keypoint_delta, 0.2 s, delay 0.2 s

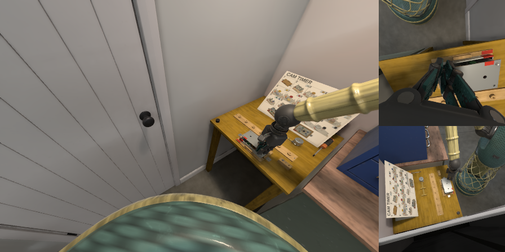R 370 544 359, -1 100 0, -8 0 100, 7. Camera 1414, 0 72 70, 100 0 0

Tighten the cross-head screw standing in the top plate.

R504499511485501513517501487
